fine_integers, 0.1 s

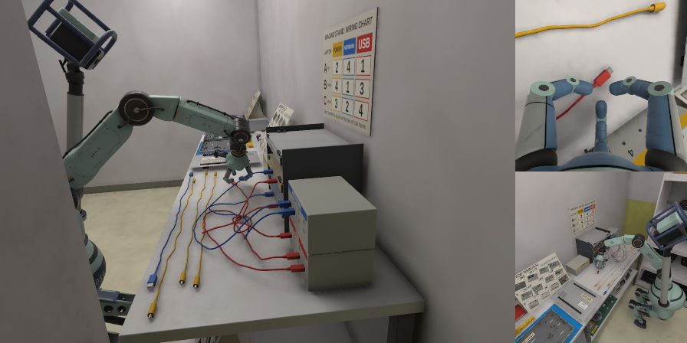R 544 241 33, -12 48 -87, 73 64 26, 27, tips 0 -22 133, 19 11 132, -18 11 132. Base. Camera 536 -974 448, 8 95 -31, 99 -10 -6
54350,24079,3279,-10690,-25583,-5939,2680,0,-2157,13259,1859,1090,13234,-1820,1065,13212,0,0,0

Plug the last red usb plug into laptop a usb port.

54364,23993,2884,-9849,-25725,-5837,2683,0,-2119,13272,1866,1101,13227,-1740,1033,13240,6,1,0
